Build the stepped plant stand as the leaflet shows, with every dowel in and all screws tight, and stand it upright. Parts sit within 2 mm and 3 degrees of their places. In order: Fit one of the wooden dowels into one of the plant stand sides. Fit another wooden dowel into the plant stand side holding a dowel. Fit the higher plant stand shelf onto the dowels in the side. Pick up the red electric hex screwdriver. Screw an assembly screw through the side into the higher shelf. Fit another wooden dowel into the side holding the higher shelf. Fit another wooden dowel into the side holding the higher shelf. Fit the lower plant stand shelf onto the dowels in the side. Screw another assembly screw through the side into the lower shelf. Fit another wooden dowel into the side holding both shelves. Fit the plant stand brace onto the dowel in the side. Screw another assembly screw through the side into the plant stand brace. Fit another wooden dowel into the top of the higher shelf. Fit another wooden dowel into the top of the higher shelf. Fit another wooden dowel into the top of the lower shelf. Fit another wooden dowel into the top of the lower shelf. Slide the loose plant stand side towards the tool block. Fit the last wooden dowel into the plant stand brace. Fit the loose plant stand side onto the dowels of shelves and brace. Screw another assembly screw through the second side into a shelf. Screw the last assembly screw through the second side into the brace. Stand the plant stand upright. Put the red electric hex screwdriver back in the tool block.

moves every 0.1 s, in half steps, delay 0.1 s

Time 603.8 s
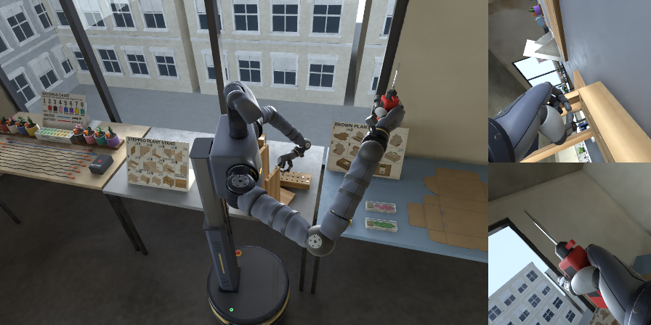C542 R601649483493493599596472504000t524533625i521547613m506533595r492532595l474544604e541718395 L529838593476542413596499473000t518464606i519446608m507457568r490459561l479459554e512757629

L500508500
L498506500
L498504500
hold
hold
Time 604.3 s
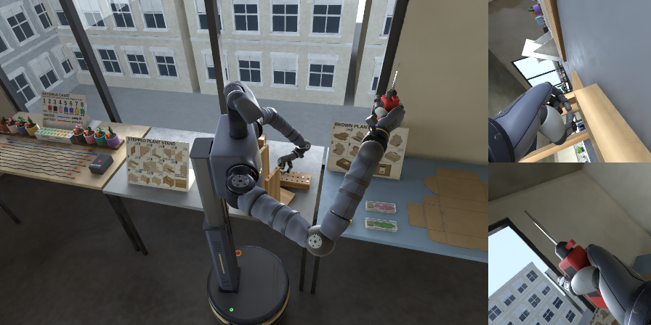C542 R601649483493493599596472504000t524533625i521547613m506533595r492532595l474544604e541718395 L529840593476542413596500473000t518464606i519446608m507457568r490459561l479459554e513758628

hold
L500504500
L500508500
L500508500
L500508500
